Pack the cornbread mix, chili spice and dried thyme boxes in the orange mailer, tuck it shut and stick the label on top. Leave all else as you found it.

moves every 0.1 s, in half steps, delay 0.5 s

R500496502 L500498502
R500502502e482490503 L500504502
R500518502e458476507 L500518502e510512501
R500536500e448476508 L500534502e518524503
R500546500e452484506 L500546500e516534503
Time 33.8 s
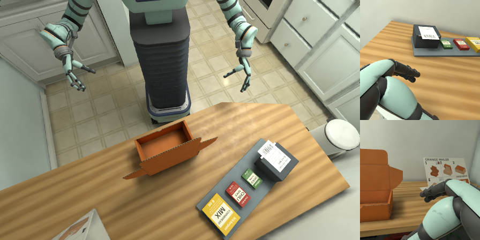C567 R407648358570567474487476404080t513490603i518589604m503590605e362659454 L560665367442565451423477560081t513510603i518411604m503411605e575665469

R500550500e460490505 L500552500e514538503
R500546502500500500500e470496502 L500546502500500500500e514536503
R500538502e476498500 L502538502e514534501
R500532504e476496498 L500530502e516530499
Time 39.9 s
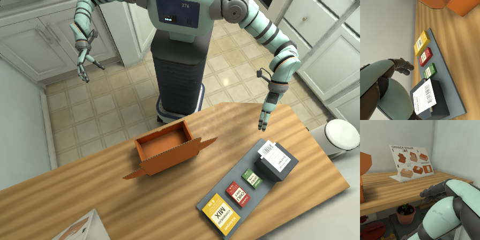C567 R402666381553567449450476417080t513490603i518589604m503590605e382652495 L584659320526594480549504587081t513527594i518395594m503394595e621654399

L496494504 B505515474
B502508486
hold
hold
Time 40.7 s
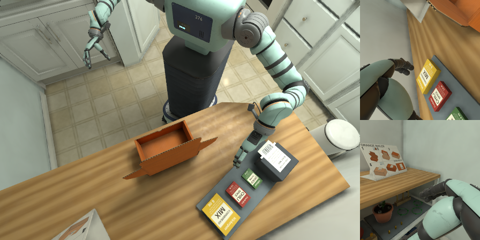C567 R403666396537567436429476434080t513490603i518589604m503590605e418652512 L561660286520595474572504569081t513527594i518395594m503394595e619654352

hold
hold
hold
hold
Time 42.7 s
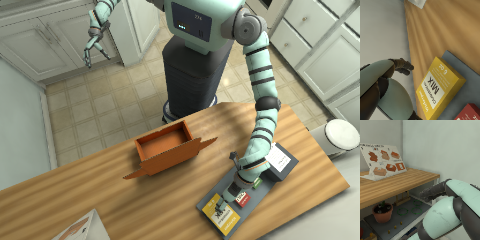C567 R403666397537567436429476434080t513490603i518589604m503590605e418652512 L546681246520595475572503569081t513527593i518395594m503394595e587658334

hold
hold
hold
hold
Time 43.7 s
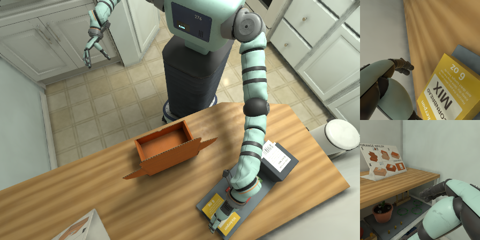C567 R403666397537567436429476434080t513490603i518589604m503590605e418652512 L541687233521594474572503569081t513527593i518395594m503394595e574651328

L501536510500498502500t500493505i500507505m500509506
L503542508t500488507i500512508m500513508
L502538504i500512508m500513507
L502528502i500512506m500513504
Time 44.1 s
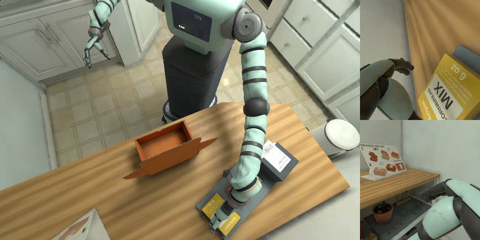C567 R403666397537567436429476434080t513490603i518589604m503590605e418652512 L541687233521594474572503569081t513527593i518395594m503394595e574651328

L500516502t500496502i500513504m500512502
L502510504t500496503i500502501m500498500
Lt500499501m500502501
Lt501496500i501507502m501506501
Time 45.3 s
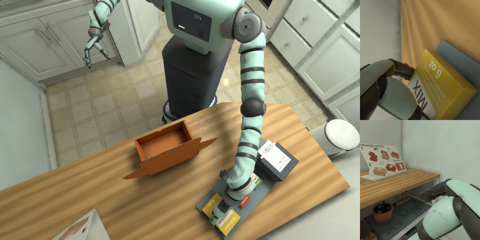C567 R403667397537567436429476434080t513490603i518589604m503590605e418652512 L540698234520595474571504570081t513514601i517409603m503412605e572654329

Li501510503m500505501
L502498502500500500500t500494501i501511503
Lt500492502m500506500
Lt499492502i500511503
Lt499491502m500506500
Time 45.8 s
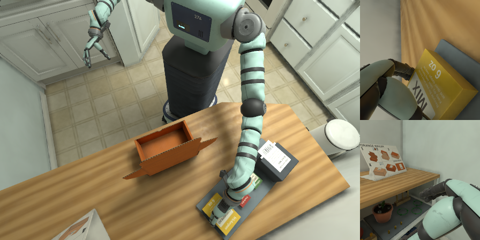C567 R403666397537567436429476434080t513490603i518589604m503590605e418652512 L540698234519595474571504570081t513513602i517409603m503413605e572655329

L502496502500500500500t499489502i500511503m500507500
Lt499488503i500512504m500507501
Lt499488503i500513504m500508501
Lt499487503i500516504
L502498502t499485503i500517504
Lt499483503m500508500
Lt498490502i500508502m500504500
Lt500499500i500500501m500501500
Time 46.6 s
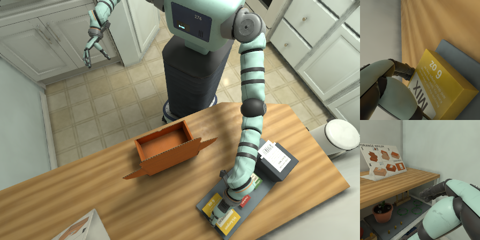C567 R403666397537567436429476434080t513490603i518589604m503590605e418652512 L540698234519595474571505570081t513512602i517409603m503413605e573655329

Lt500502499i500499500m500499500
Lt500503498i500499499
Lt500503499i500500499m500498500
Lt499503499i500499499m500497500
Lt498504498i500495497m500491496
Lt500502499
Lm500494496
hold
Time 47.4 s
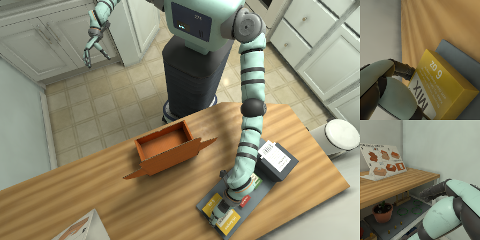C567 R403666397537567436429476434080t513490603i518589604m503590605e418652512 L540697234519595474571505570081t513514601i517407602m503412605e572654329

hold
hold
L502498504t500495503i500504503m500505503
L504500506500500498500t500489505i500510506m500511505
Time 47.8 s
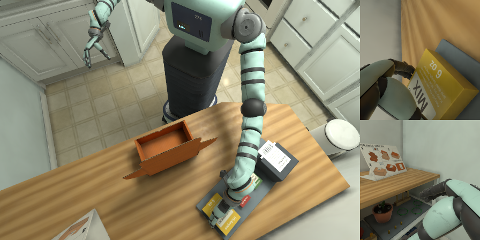C567 R403666397537567436429476434080t513490603i518589604m503590605e418652512 L540698234519595474571505570081t512518599i517404600m503405603e572655329

Lt500489505i500512506m500512504
Lt500499500i500502501m500512502
Lt500493503i500507503m500499500
Lt501488504i500509503
hold
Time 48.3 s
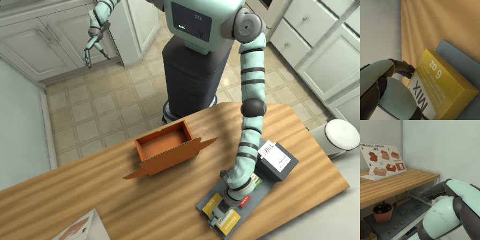C567 R403666397537567436429476434080t513490603i518589604m503590605e418652512 L540698234519595474571505570081t513517600i517403600m503403601e573655330

Li501507502m500501500
hold
hold
L502486502
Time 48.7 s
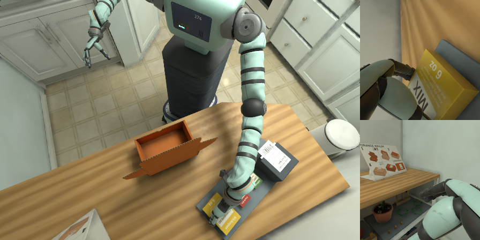C567 R403666397537567436429476434080t513490603i518589604m503590605e418652512 L540697234520594474571504570081t512516601i517406602m503412605e573655330

L502472502
L502468500
L502470502t500492502i499506502m500503500
L500478504t500491503
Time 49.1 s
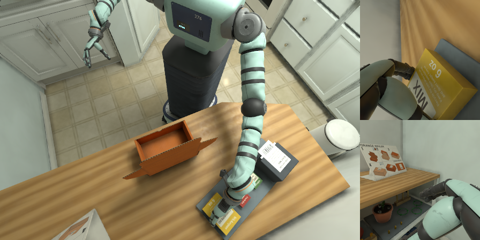C567 R403666397537567436429476434080t513490603i518589604m503590605e418652512 L541697234520594474571504570081t512514602i518408602m503410605e573655330

Lt500490503i499507503m500504501
Lt500488503i499508503
hold
L502492504500502500500t500486503i499511504m500505501
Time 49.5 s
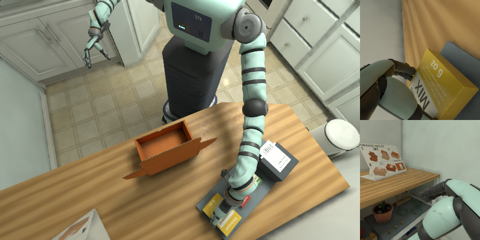C567 R403666396537567436429476434080t513490603i518589604m503590605e418652512 L541693234520594474571504570081t513512603i518409603m503410605e574654329

L505474514500504500500
L510460529500510500500t499485503i500513504m500506501
L521468563500520500500t499484503
L529482592500530500500t500482503i500513503m501506500
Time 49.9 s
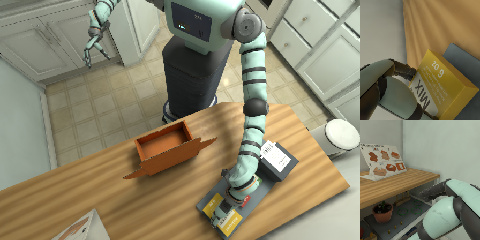C567 R403666397537567436429476434080t513490603i518589604m503590605e418652512 L541691234520594474571504570081t513512603i518407603m503410605e574654329

L534492606502536502500t500481503i499514503m501507500
L535494610502538502500
L535494608502538500500t500479504i499514504m500508501
L532496606502538500500
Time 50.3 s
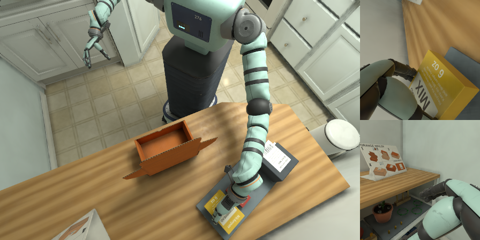C567 R403666396537567436429476434080t513490603i518589604m503590605e418652512 L542686239519594473575504566081t513511603i518408603m503411605e579655330

L528494606504538500500t500477503i499516504m500509501e569504559
L525490606504538500500
L516488603502538500500t500475503i500519504m500510501
L504484598502536502500t500474503m500511501
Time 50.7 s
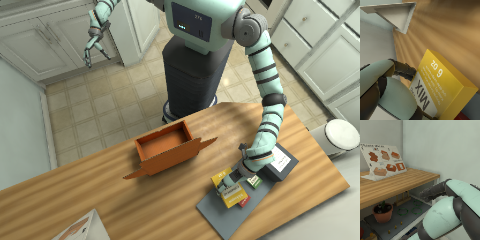C567 R403666397537567436429476434080t513490603i518589604m503590605e418652512 L549685262511594468590505543081t513510603i517409603m504411605e599663342

L489480595504538500500t500473503i499519504
L477474592502538500500e522488520
L463470587502538500500e511488507
L448466580502538500500e503482488
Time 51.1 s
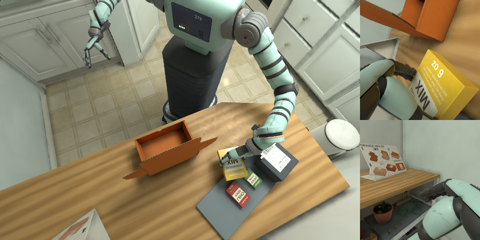C567 R403666396537567436429476434080t513490603i518589604m503590605e417652512 L555684284502594466599504516081t513510603i517409603m504411605e616663356

L434462573502534500500e493480468
L421462562502526502500e478482452
L409466545e461486441
L402474526502498502500e442494432
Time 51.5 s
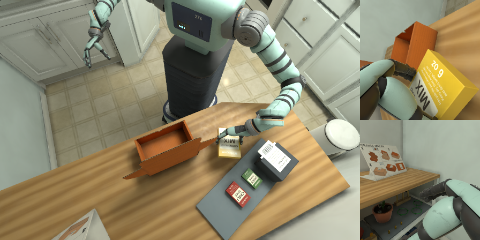C567 R403666397537567436429476434080t513490603i518589604m503590605e417652512 L552680303494594467600503492081t513510603i517410603m504411605e624661364

L402482504502482502500e429502433
L407490487500470502500e423510442
L420496478500464502500e426512456
L434500473500464502500e431516467
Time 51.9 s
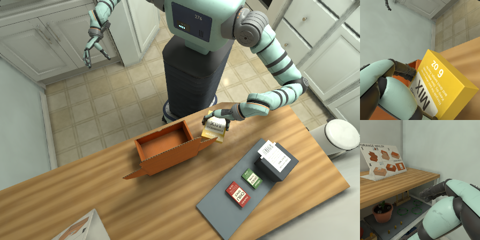C567 R403666397537567436429476434080t513490603i518589604m503590605e417652512 L538673318487594469595503468081t513510603i517410603m503411605e622657358

L441502469498464504500e434516473
L443504468498462502500e432514475
L443504466500462502500
L443504466500462502500
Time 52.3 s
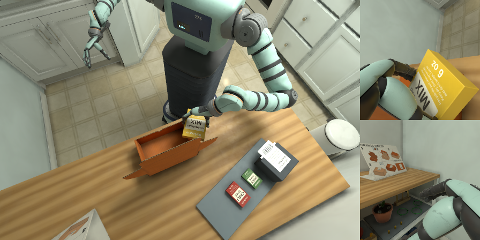C567 R403666396537567436429476434080t513490603i518589604m503590605e417652512 L514670319492595468598503483081t513510603i517410603m503411605e607657344

L445506468498464502500
L449504470498468502500
L462500479498474500500
L475498486498482500500
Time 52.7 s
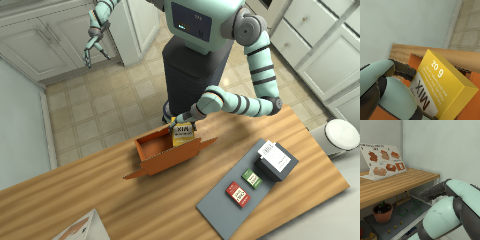C567 R403666397537567436429476434080t513490603i518589604m503590605e418652512 L502672312501595468599503511081t513510603i517410603m503411605e592660337

L487498493
L498498498498498502500
L502496502t499473503i500519504m500512501
hold
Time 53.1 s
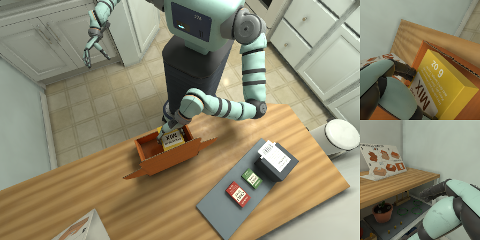C567 R403666397537567436429476434080t513490603i518589604m503590605e418652512 L490674305509595469593503536081t513510603i517410603m503411605e577661334

hold
hold
L504496500
hold
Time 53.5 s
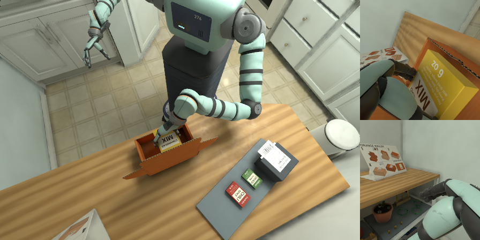C567 R403666397537567436429476434080t513490603i518589604m503590605e418652512 L487674303510594469591504541081t513510603i517410603m503411605e572661333

hold
hold
L495510488
L488528477
L490542481
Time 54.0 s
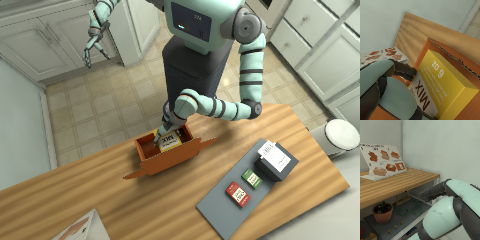C567 R403666397537567436429476434080t513490603i518589604m503590605e418652512 L488674303510594469591504541081t512510603i518410603m503411605e572661333

L497554492
L502560500
L502558502
L502548502
L502538502
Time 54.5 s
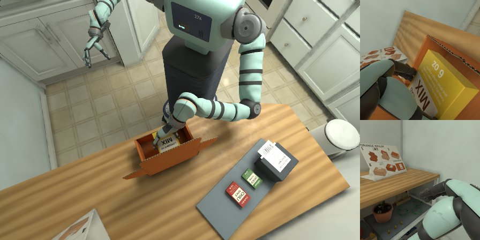C567 R403666397537567436429476434080t513490603i518589604m503590605e418652512 L487677301510594469591504541081t512510603i518410603m503411605e571662334

L502526500
L502514502
L502504502
hold
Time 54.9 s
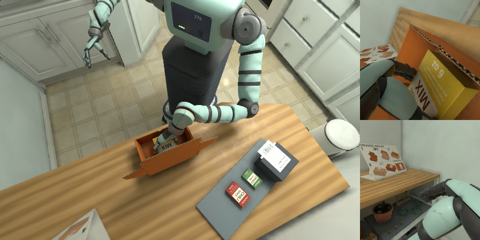C567 R403666397537567436429476434080t513490603i518589604m503590605e418652512 L485691299510594469591504541081t512510603i518410603m504411605e572667337

Lt501473503i499518504m500513501
L502496502
L502498502t501480503i499513503m500510501
L502496502t500493502i500504502m500503501
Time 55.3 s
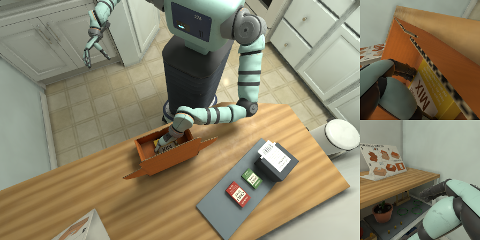C567 R403666397537567436429476434080t513490603i518589604m503590605e418652512 L486698299510594469591504541081t512510603i518410603m504411605e573670339

Lt499500500i501500500m500499500
L502494500t499501500i500500499m500499500
L502492500t499501500i500500499m500498499
Lt500501500i500497498m500497498
L504490502t500503499i500493496m500494497
L504468502t499508495i500487491m500493496
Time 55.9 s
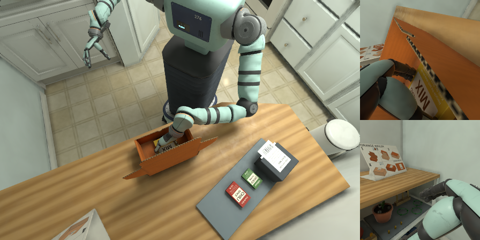C567 R403666397537567436429476434080t513490603i518589604m503590605e418652512 L486698299510594469591504541081t513511603i517407603m503410605e573670340

L504442502t500507496m500496497
L510426503500502500500t499503497i500496496
L523420506500508500500t499499500i500503501
L549434514496518498500t501498501i500505504
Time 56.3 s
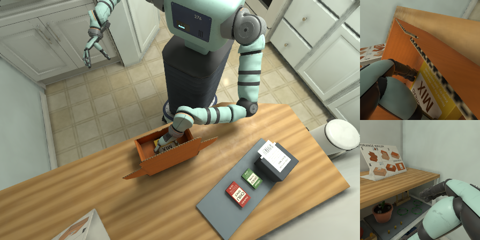C567 R403666397537567436429476434080t513490603i518589604m503590605e418652512 L486697299510594469591504541081t512514602i517408603m503408604e573670339

L574452522494526498500i500504503e578478502
L590468525494532498500t500499500e597480514
L594478527494534498500t501500500e604476524
L594482527494534498500e605472532
